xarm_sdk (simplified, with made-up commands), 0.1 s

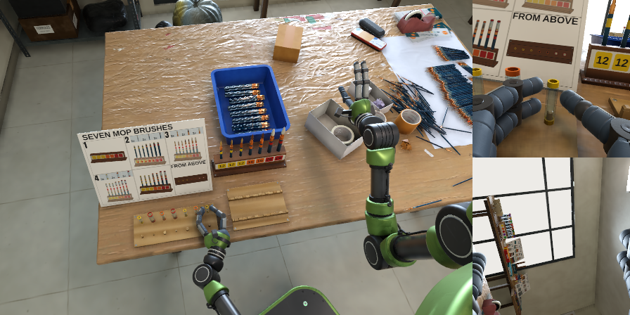R 598 -462 1160, 88 -41 26, -23 11 97, 126, tips 0 -75 146, 12 74 147, -12 74 147. L 604 95 799, 96 -27 0, -27 -96 0, 17, tips 0 17 146, 12 -17 147, -12 -17 146. Base. Camera 195 296 1912, 41 -32 -85, -57 -82 3
right.set_servo_cartesian([597.8, -461.5, 1159.8, 75.0, 0.0, 65.1])
right.set_gripper_position(850)
right.move_thumb(0.0, -74.9, 145.6)
right.move_index(11.5, 73.7, 146.7)
right.move_middle(-11.5, 73.7, 146.7)
left.set_servo_cartesian([604.1, 95.4, 799.0, 80.0, -90.0, 84.6])
left.set_gripper_position(114)
left.move_thumb(0.0, 17.4, 145.6)
left.move_index(11.5, -16.5, 146.8)
left.move_middle(-11.5, -16.7, 146.3)
base.move(0.0, 0.0, 0.0)

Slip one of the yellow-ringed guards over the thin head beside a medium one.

right.set_servo_cartesian([597.8, -461.5, 1159.8, 74.9, 0.1, 65.1])
right.move_thumb(0.0, -74.8, 145.6)
right.move_index(11.5, 73.6, 146.8)
right.move_middle(-11.5, 73.6, 146.8)
left.set_servo_cartesian([604.0, 95.3, 799.0, 111.0, -90.0, 53.6])
left.set_gripper_position(49)
left.move_thumb(0.0, 12.4, 145.6)
left.move_index(11.5, -11.6, 146.8)
left.move_middle(-11.5, -12.8, 146.3)
base.move(-0.1, 0.1, 0.0)
